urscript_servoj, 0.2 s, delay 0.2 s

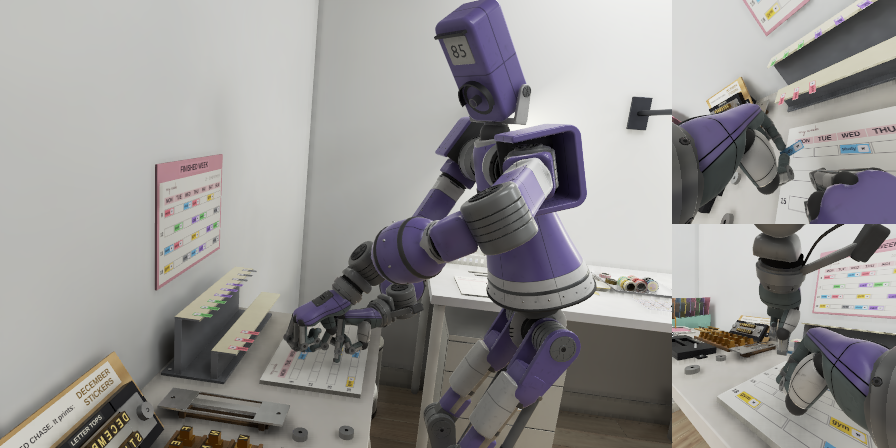R joints 51 -2 -85 77 -43 -47 115, 426 261 41, 35 60 -72, 87 9 49, 0, tips 21 44 80, 17 47 124, 6 43 74, -10 40 66. L joints 94 62 -108 111 23 -60 95, 490 289 59, 5 5 -100, -95 -29 -6, 1, tips 18 -34 106, 19 -56 108, 7 -44 68, -10 -41 61. Torso joints 477. Base. Camera 520 1203 519, -7 -98 -21, -100 6 8
servoj([0.8949, -0.0318, -1.4886, 1.3478, -0.7564, -0.8119, 2.0095]) # right
rq_move(255) # right
set_thumb([0.021, 0.044, 0.080]) # right
set_index([0.017, 0.047, 0.124]) # right
set_middle([0.006, 0.043, 0.074]) # right
set_ring([-0.010, 0.040, 0.066]) # right
servoj([1.6326, 1.0758, -1.8911, 1.9286, 0.3931, -1.0450, 1.6614]) # left
rq_move(253) # left
set_thumb([0.018, -0.034, 0.106]) # left
set_index([0.019, -0.056, 0.108]) # left
set_middle([0.007, -0.044, 0.068]) # left
set_ring([-0.010, -0.041, 0.061]) # left
set_torso([0.477])
set_base([0.000, 0.000, 0.0000])

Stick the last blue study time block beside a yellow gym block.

servoj([0.8927, -0.0338, -1.4885, 1.3406, -0.7607, -0.8091, 2.0139]) # right
set_index([0.017, 0.049, 0.125]) # right
servoj([1.5795, 1.2464, -1.9774, 1.9021, 0.2644, -0.5521, 1.3344]) # left
rq_move(255) # left
set_thumb([0.018, -0.036, 0.106]) # left
set_index([0.019, -0.054, 0.107]) # left
set_middle([0.007, -0.044, 0.069]) # left
set_base([0.000, 0.000, -0.0001])
